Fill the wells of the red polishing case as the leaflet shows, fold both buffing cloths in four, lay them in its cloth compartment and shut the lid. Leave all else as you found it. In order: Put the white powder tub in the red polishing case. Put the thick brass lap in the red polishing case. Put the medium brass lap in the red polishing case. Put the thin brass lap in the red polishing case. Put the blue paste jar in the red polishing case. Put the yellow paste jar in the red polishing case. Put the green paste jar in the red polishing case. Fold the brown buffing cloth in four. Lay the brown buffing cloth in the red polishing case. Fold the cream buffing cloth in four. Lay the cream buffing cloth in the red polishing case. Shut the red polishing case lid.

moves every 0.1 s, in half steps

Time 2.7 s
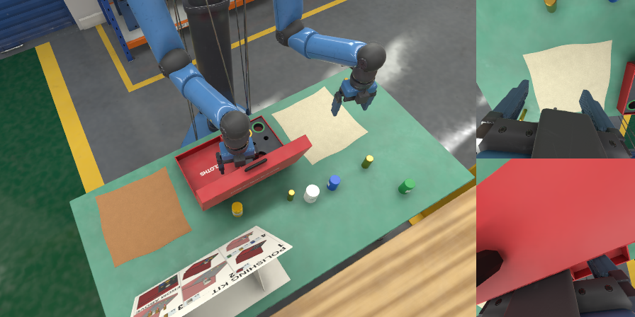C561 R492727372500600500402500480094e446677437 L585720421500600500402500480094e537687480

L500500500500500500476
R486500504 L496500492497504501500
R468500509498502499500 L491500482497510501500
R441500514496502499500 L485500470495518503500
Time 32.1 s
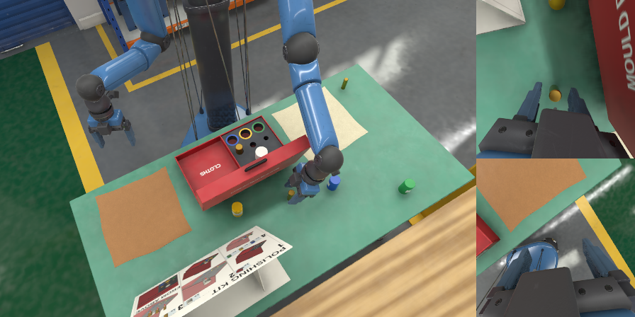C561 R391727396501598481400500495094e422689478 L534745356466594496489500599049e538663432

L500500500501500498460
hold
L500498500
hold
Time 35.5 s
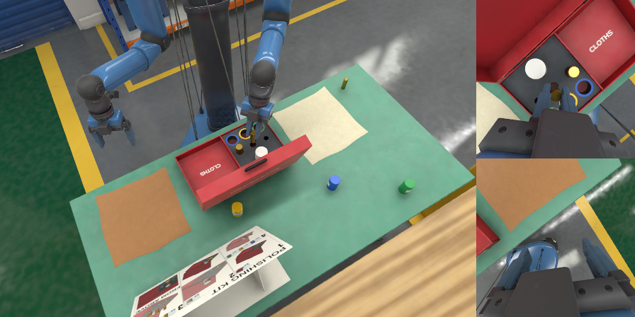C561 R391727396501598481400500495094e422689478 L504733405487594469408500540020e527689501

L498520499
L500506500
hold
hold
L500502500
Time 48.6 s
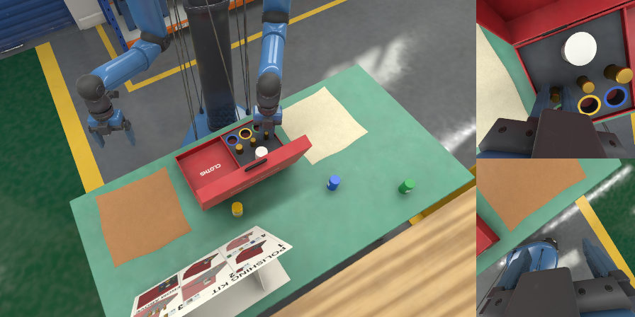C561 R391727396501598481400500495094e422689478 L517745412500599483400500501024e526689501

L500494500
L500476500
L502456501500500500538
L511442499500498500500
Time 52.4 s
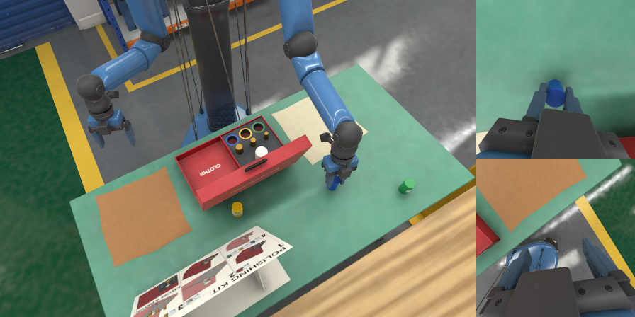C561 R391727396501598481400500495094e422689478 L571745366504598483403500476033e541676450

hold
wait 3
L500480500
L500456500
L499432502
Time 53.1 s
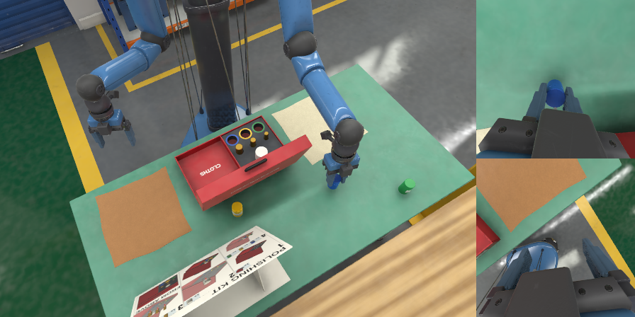C561 R391727396501598481400500495094e422689478 L571741366504598483403500476033e541676451

L498418508
L490432539
L481460572
L469482589
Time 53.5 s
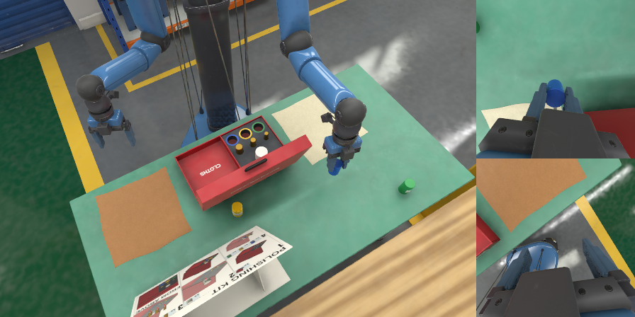C561 R391727396501598481400500495094e422689478 L569727374504598483403500476033e539680459

L457494593
L447500592
L442502588500502500500
L436502582
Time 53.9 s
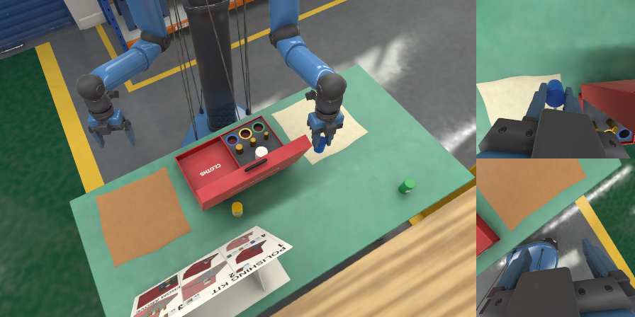C561 R391727396501598481400500495094e422689478 L558726394505598482403500476033e531687478

L430502580
L425502575
L422502572
L422502572
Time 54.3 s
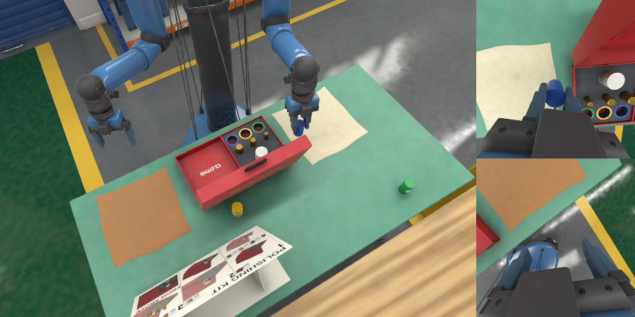C561 R391727396501598481400500495094e422689478 L542726410505598482403501476033e525689497

L422502572
L423500570
L425500570
L424502572501502503500
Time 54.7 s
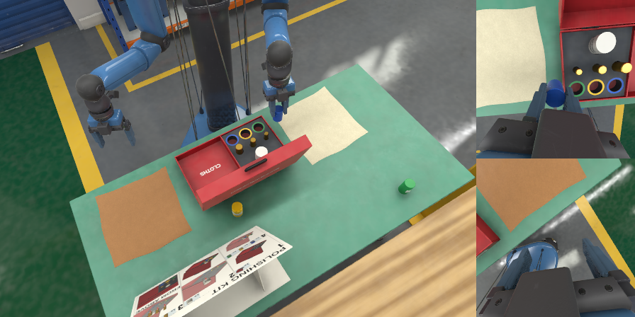C561 R391727396501598481400500495094e422689478 L525726426505598482403501476033e527687514

L422502572
L427502569
L434502563
L449500547
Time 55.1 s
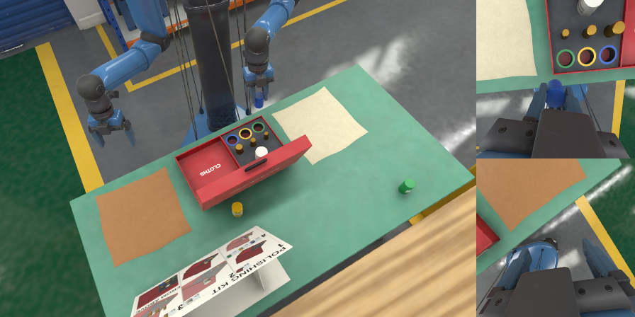C561 R391727396501598481400500495094e422689478 L509726441505598482403500477033e539683523

L467500529
L483502513
L494502504
hold
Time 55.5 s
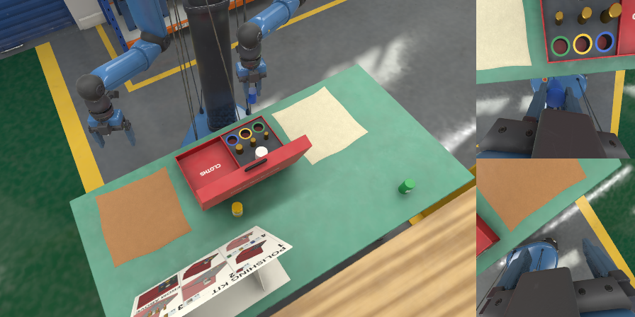C561 R391727396501598481400500495094e422689478 L505726445504598483403500477033e543682523

hold
hold
B505497497
B513492493
B522488489
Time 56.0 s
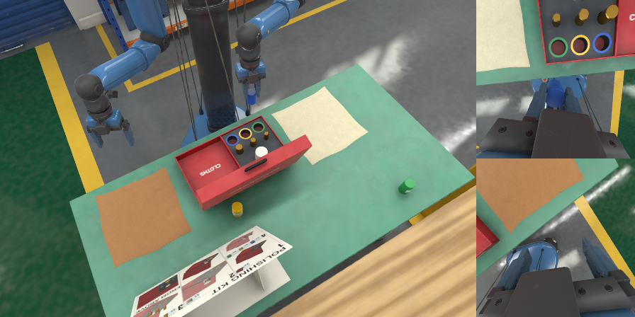C561 R389726395501598480400500496094e421689476 L503726443503598482402499478033e542682520

R496504492500500500500 B529484485
B534480482
B535479481
B534480481
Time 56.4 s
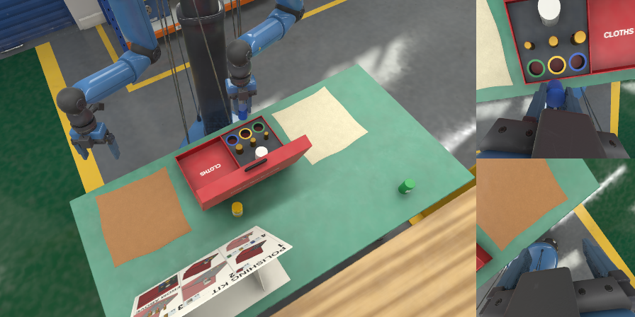C561 R378727383500598480400500501094e415689463 L494727424503598483401500483033e537682500

B531482483
B525485486
B518490490
B509495494
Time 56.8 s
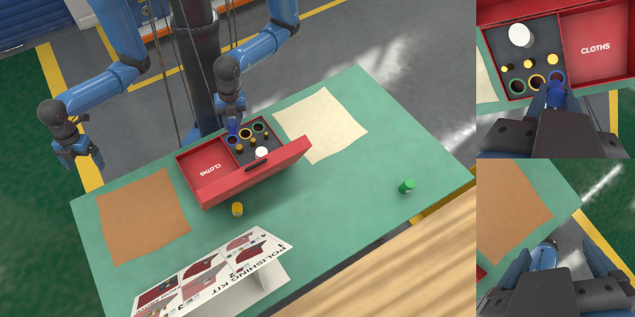C561 R368727374499598480400500505094e409689453 L486727411502598483401500488033e533682485

hold
R503496505
hold
hold
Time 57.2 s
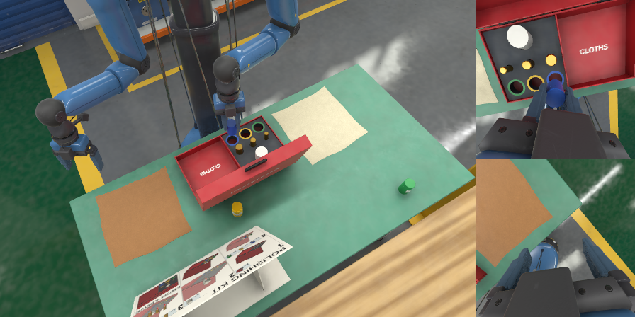C561 R368726375499598480400500506094e408689453 L486726411502598482401500488033e533682484

hold
L499502496
L497516495
L497530495
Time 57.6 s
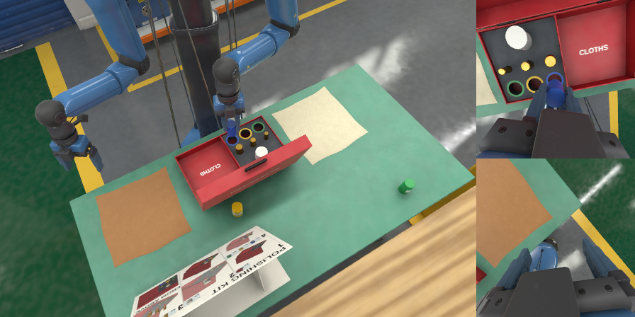C561 R368727374499598480400500506094e408689453 L486728410502598483401500488033e532683484

L498536498500502500500
L500534500
L500522500500500500500
hold
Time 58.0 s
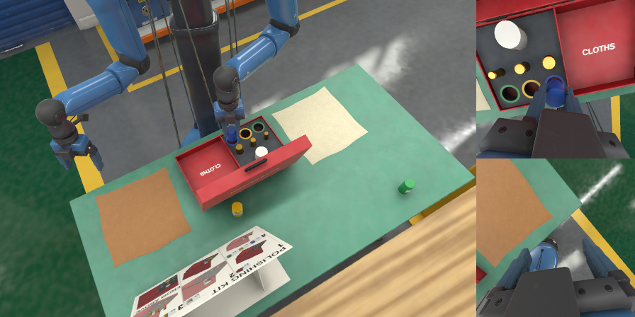C561 R368727374499598480400500506094e408689453 L486735410502598483401500489033e532683484

hold
hold
hold
hold
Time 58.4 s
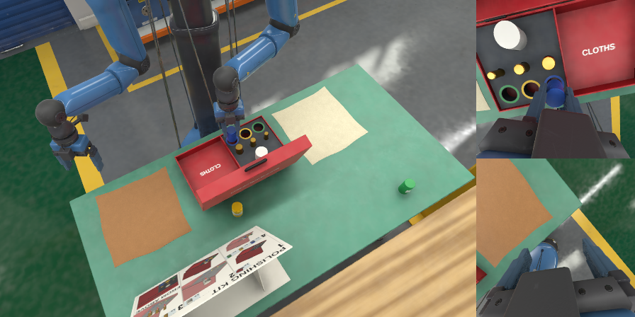C561 R368727374499598480400500506094e408689453 L486735410502598483401500489033e532683484

hold
L500498500
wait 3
L500504502
L500510502
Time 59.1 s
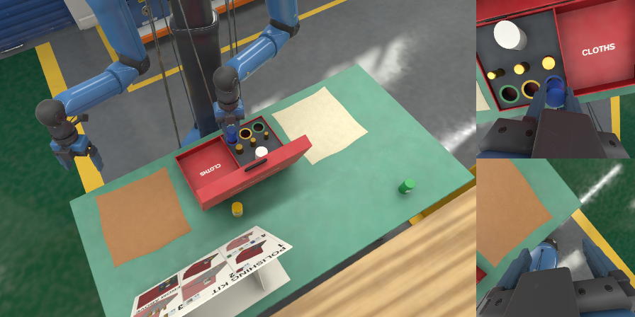C561 R368727374499598480400500506094e408689453 L486735410502598483401500489033e532682484

L502510502
L502510502
L500510500
L498510500
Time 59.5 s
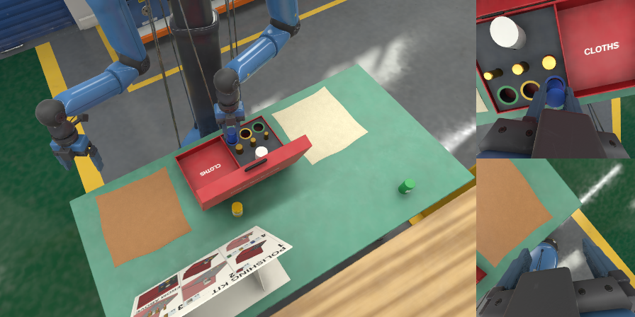C561 R368727374499598480400500506094e408689453 L486738410502598483401500489033e533682484

L500510500
L500510500
L500510500
L500510500
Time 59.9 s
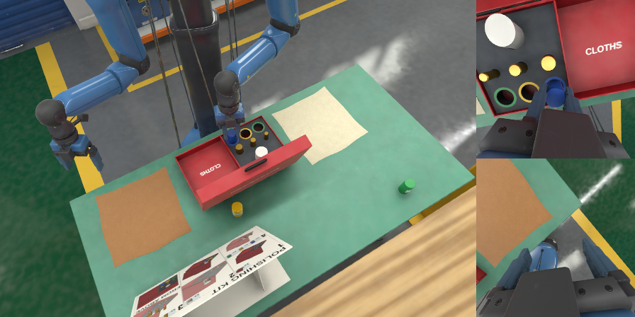C561 R368727374499598480400500506094e408689453 L486740410502598483401500489033e533682484

L500510500
L500512502
L500510500
L500510500
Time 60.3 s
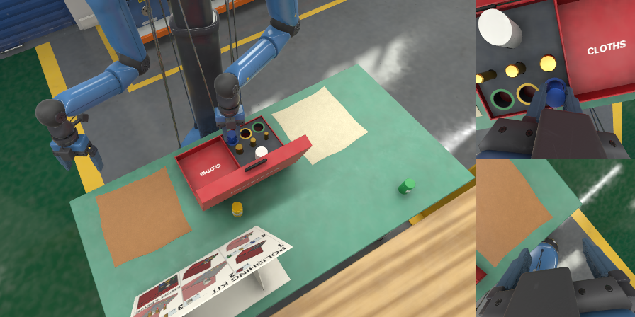C561 R368727374499598480400500506094e408689453 L486743410502598483401500488033e533682484

L500510500
L500508500
hold
hold
L500500500
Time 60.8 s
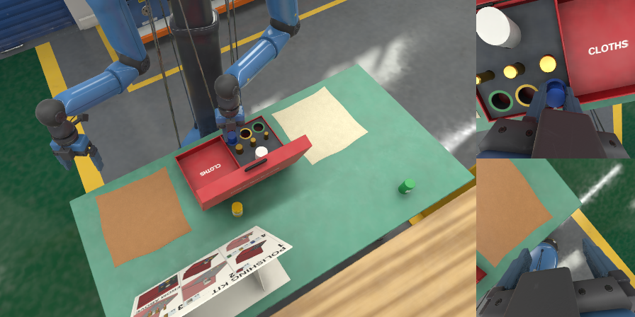C561 R368727374499598480400500506094e408689453 L486744410502598483401500488033e533682484

hold
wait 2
L500500500500500500510
hold
hold
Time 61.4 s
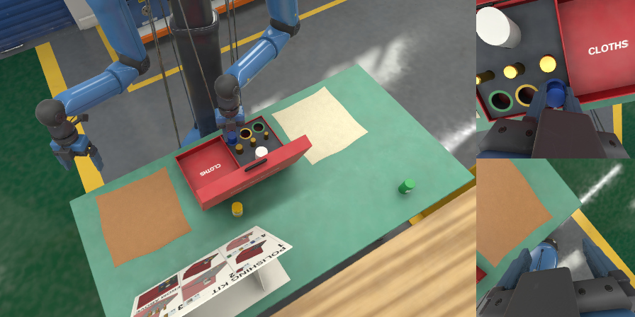C561 R368727374499598480400500506094e408689453 L486744410502598483401500489033e533682484

hold
hold
hold
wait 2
R500494500 L500494500
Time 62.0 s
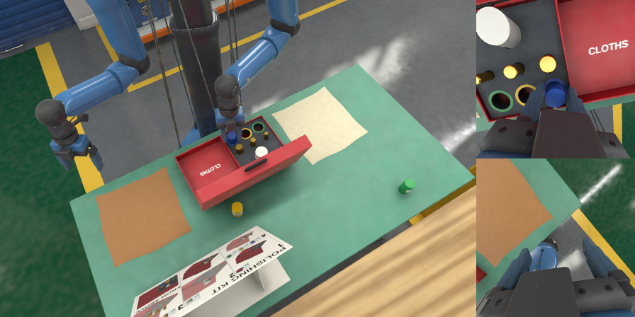C561 R368727374499598480400500506094e408689453 L486744410502598483401500489043e533682484

R500482500e500482500 L500482500e500482500
R500468500e500464500 L500468500e500464500
R500460500e500456500 L500460500e500456500
R500464502e500462500 L500464500e500462500
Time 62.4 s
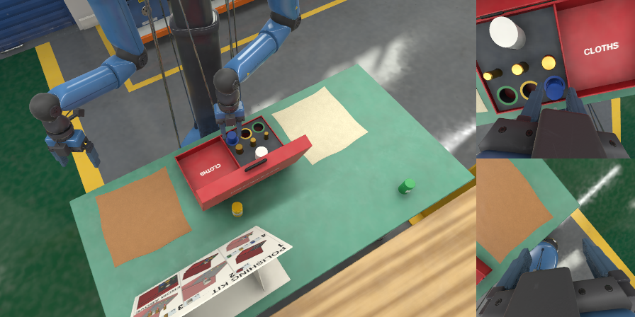C561 R368719374499598480400500506094e408682453 L486736410502598483401500489043e533676484

R500476500e500474500 L500476500e500474500
L500490500
R500498500
hold
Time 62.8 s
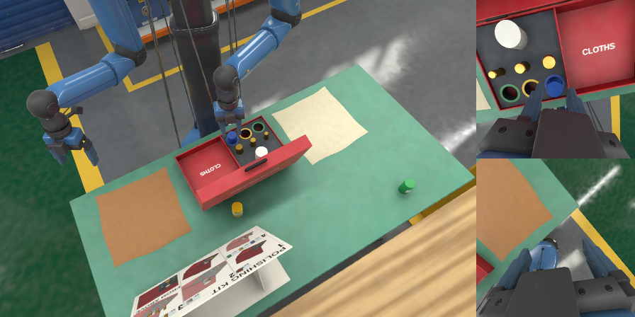C561 R368717374499598480400500506094e408679453 L486735410502598483401500489043e533673484

hold
L510484500500504500520
L525468499502508500500
L554462497504514499500
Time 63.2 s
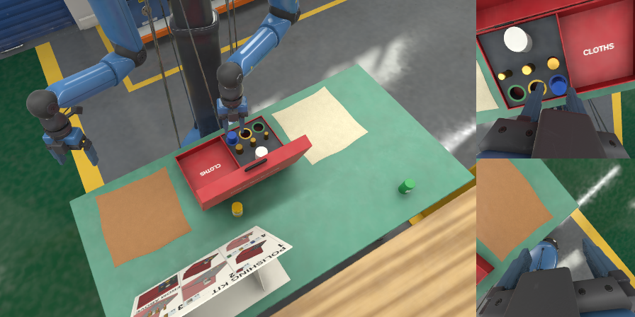C561 R368717374499598480400500506094e408679453 L490730410501599484400500493043e532672486

L579460492506522499500
L590460490506526499500
L594460489507528497500
L596462489507530497500
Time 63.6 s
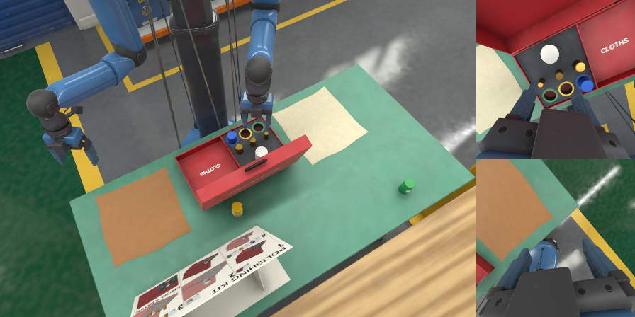C561 R368717375499598480400500506094e408679453 L510721408498599489401500513063e516671494

L599464486507530497500
L600470482509530496500
L603476476509530498500
L602486470502532500500
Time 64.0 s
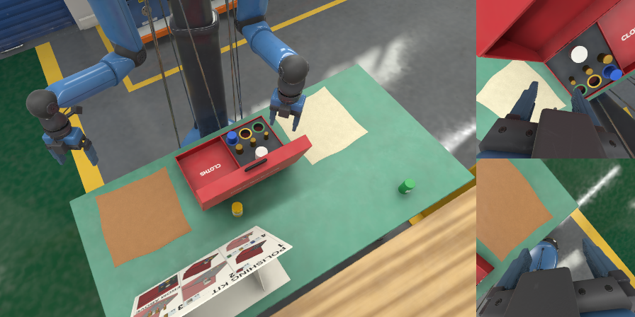C561 R368717374499598480400500506094e408679453 L532715403496600494407499536063e504676481

L597498467496534501500
L592508462491536502500
L590514457491536504500
L580518449491536504500
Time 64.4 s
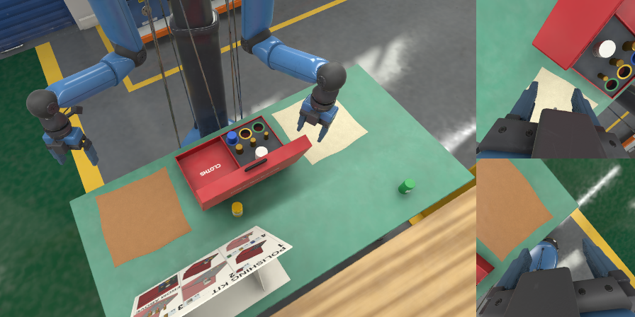C561 R368717374499598480400500506094e408679453 L552717395490599489420498560063e508679463

L565522442491536502500
L547522440493536505500
L529520441493534507500
L511520439492534509500
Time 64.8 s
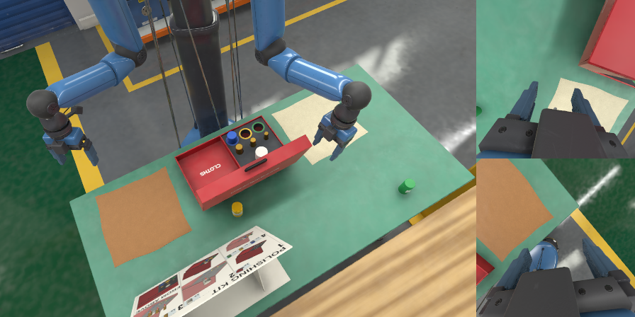C561 R368717374499598480400500506094e408679453 L561722382482598487439499579063e519679450

L498520438494534511500
L488518438496534511500
L480518437494534511500
L474518437494534511500
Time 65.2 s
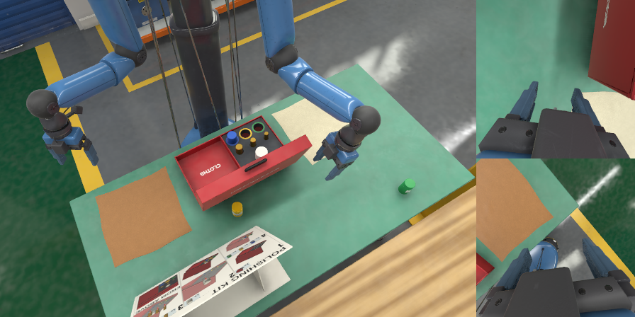C561 R368717374499598480400500506094e408679453 L557727368470595490463498593063e526676439

L467516440494534511500
L458514446494534509500
L451512451494534509500
L437510456496536507500
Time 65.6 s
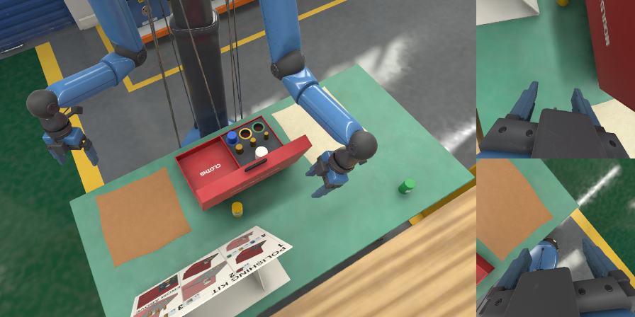C561 R368717374499598480400500506094e408679453 L547730356461592496489500599063e530673428

L425508460499536506500
L413504466501536504500
R500500500 L403502474501536504500
L400500479501536504500
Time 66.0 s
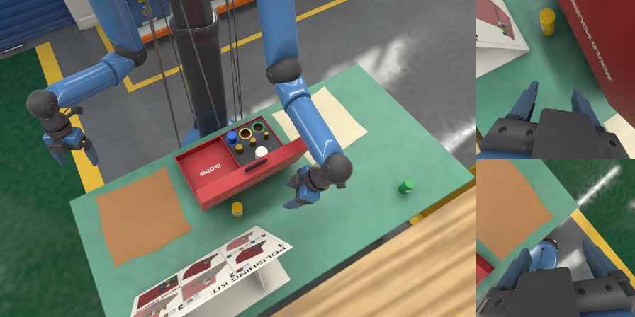C561 R368717374499598480400500506094e408679453 L527731349459591508518499598063e526670420

L400500481501536504500
L398498479499536504500
L400500479501536504500
L406500481501534504500
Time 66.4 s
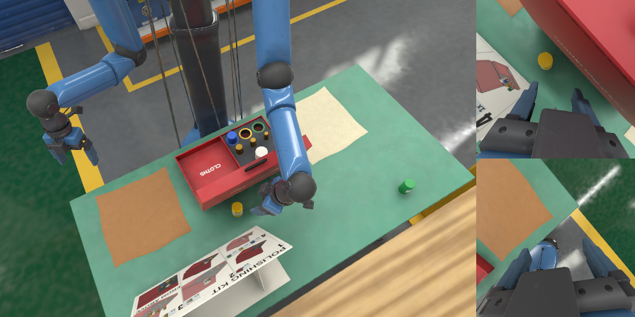C561 R368717374499598480400500506094e408679453 L505731344460589521544499590063e519667412

L412500482501530506500
L431498486499524504500
L455498491500516502500
L478498498500508502500
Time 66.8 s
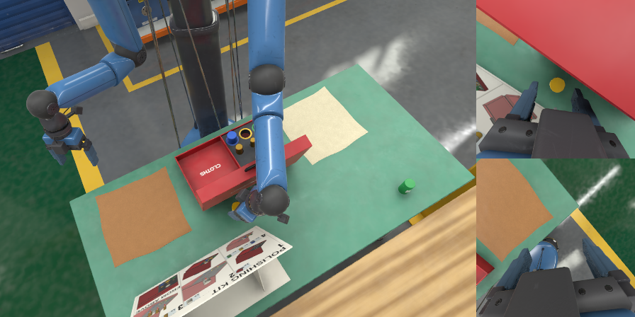C561 R368717374499598480400500506094e408679453 L491731341462588527558500581063e513662404

hold
hold
hold
hold
hold
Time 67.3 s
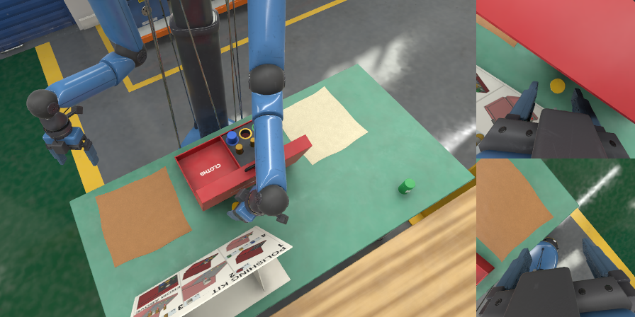C561 R368717374499598480400500506094e408679453 L491731342462588527559500581063e513662404

L498500498
hold
hold
hold
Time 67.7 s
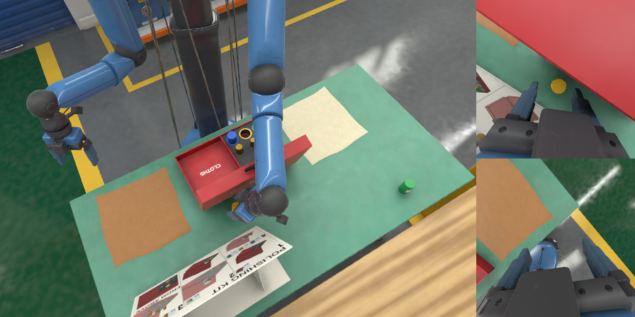C561 R368717374499598480400500506094e408679453 L491731341462588527559500581063e513662403

L501516506
L500534512
L497542514
L495542513
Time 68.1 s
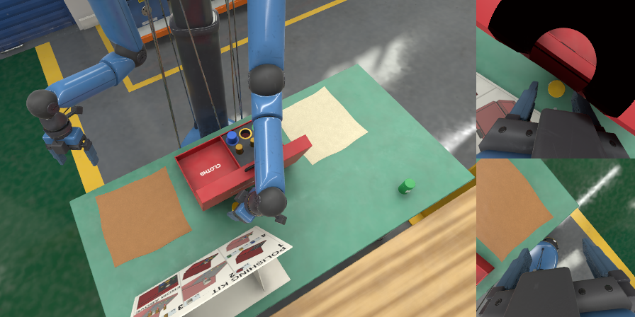C561 R368717374499598480400500506094e408679453 L491739344462588528559500581063e513662403

L494538511
L496530507
L499516504
hold
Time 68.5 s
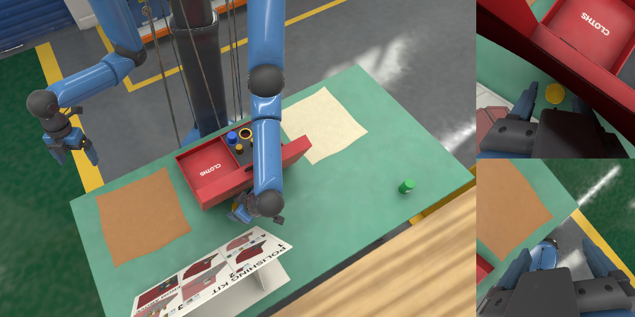C561 R368717374499598480400500506094e408679453 L490744345462588527559500581063e512661403

hold
L500498500500500500460
hold
hold
hold
